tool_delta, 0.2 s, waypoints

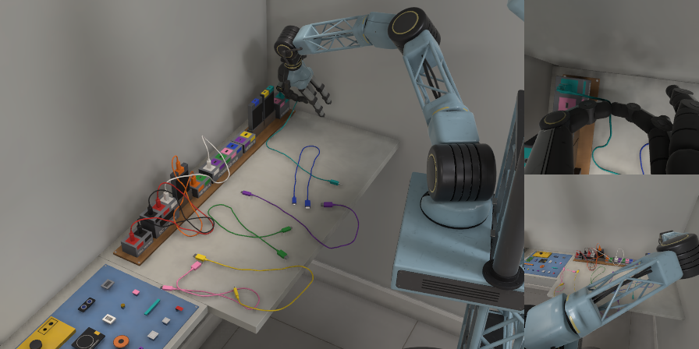R 105 1378 2209, 13 95 28, 89 2 -45, 0, tips 0 -12 159, 30 99 174, 0 7 161, -30 99 174. Base. Camera 2290, -1 61 79, 100 2 0

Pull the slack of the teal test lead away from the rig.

R500502500500500500515t500490499i500522486m500513499r500523486 B500500500
